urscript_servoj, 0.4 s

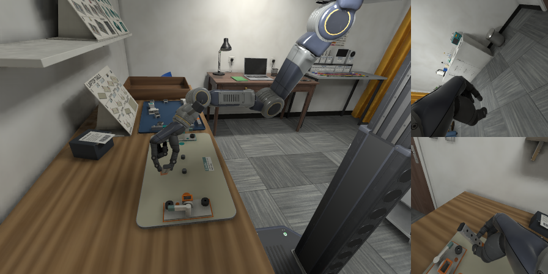R joints 17 27 -33 71 37 -51 8, 591 -49 930, 0 47 -88, 99 13 7, 7, tips 15 31 124, 15 62 126, 6 45 63, -10 43 56, -22 41 51. L joints 50 24 -26 72 -35 -101 64, 326 533 895, -37 -3 -93, 21 -98 -5, 7, tips 15 -31 124, 15 -63 126, 7 -44 74, -10 -40 66, -21 -39 60. Torso joints 709. Base. Camera 558 401 1298, -16 -85 -51, -99 15 5
servoj([0.2905, 0.4748, -0.5676, 1.2453, 0.6453, -0.8894, 0.1369]) # right
rq_move(236) # right
set_thumb([0.015, 0.031, 0.124]) # right
set_index([0.015, 0.062, 0.126]) # right
set_middle([0.006, 0.045, 0.063]) # right
set_ring([-0.010, 0.043, 0.056]) # right
set_little([-0.022, 0.041, 0.051]) # right
servoj([0.8703, 0.4182, -0.4451, 1.2649, -0.6042, -1.7611, 1.1168]) # left
rq_move(235) # left
set_thumb([0.015, -0.031, 0.124]) # left
set_index([0.015, -0.063, 0.126]) # left
set_middle([0.007, -0.044, 0.074]) # left
set_ring([-0.010, -0.040, 0.066]) # left
set_little([-0.021, -0.039, 0.060]) # left
set_torso([0.709])
set_base([0.000, 0.000, 0.0000])

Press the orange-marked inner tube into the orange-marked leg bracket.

servoj([0.2928, 0.4757, -0.5664, 1.2427, 0.6510, -0.8890, 0.1312]) # right
rq_move(255) # right
set_thumb([0.017, 0.047, 0.119]) # right
set_index([0.017, 0.046, 0.120]) # right
set_ring([-0.010, 0.043, 0.055]) # right
set_little([-0.021, 0.041, 0.051]) # right
servoj([0.8678, 0.4178, -0.4466, 1.2662, -0.6060, -1.7643, 1.1190]) # left
set_thumb([0.016, -0.031, 0.124]) # left
set_middle([0.007, -0.043, 0.073]) # left
set_ring([-0.010, -0.040, 0.065]) # left
set_little([-0.021, -0.040, 0.060]) # left
set_base([-0.007, 0.019, 0.0132])
